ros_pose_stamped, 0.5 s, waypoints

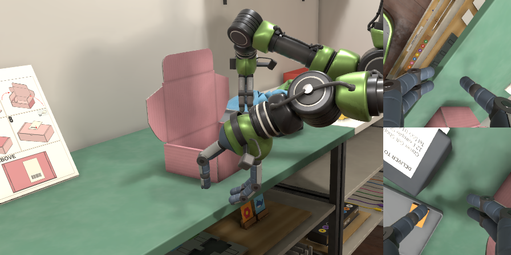R 497 -250 924, 5 -7 -100, -37 93 -8, 58, tips 0 -38 145, 12 37 147, -12 37 147. L 335 241 878, 47 -4 -88, 83 37 42, 38, tips 0 28 146, 12 -27 147, -12 -27 146. Base. Camera -4 892 1189, 50 -83 -26, -86 -50 -6
right_pose: {position: {x: 0.4966, y: -0.2501, z: 0.9244}, orientation: {x: -0.189, y: 0.981, z: -0.039, w: 0.018}}
right_gripper: {position: 0.0578}
right_thumb: {thumb_x: 0.0000, thumb_y: -0.0379, thumb_z: 0.1454}
right_index: {index_x: 0.0115, index_y: 0.0366, index_z: 0.1468}
right_middle: {middle_x: -0.0115, middle_y: 0.0373, middle_z: 0.1469}
left_pose: {position: {x: 0.3346, y: 0.2412, z: 0.8780}, orientation: {x: 0.549, y: 0.800, z: 0.121, w: 0.208}}
left_gripper: {position: 0.0375}
left_thumb: {thumb_x: 0.0000, thumb_y: 0.0278, thumb_z: 0.1458}
left_index: {index_x: 0.0115, index_y: -0.0270, index_z: 0.1466}
left_middle: {middle_x: -0.0115, middle_y: -0.0267, middle_z: 0.1464}
base: {forward: 0.0000, left: 0.0000, turn_left: 0.000}

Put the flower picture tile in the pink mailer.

right_pose: {position: {x: 0.6019, y: -0.3133, z: 0.9007}, orientation: {x: 0.065, y: 0.998, z: 0.001, w: 0.002}}
right_gripper: {position: 0.0614}
right_thumb: {thumb_x: 0.0000, thumb_y: -0.0390, thumb_z: 0.1454}
right_index: {index_x: 0.0115, index_y: 0.0386, index_z: 0.1468}
right_middle: {middle_x: -0.0115, middle_y: 0.0393, middle_z: 0.1469}
left_pose: {position: {x: 0.3357, y: 0.2410, z: 0.8776}, orientation: {x: 0.549, y: 0.800, z: 0.121, w: 0.208}}
left_gripper: {position: 0.0378}
left_thumb: {thumb_x: 0.0000, thumb_y: 0.0275, thumb_z: 0.1457}
left_index: {index_x: 0.0115, index_y: -0.0271, index_z: 0.1466}
left_middle: {middle_x: -0.0115, middle_y: -0.0264, middle_z: 0.1463}
base: {forward: 0.0003, left: 0.0000, turn_left: 0.000}
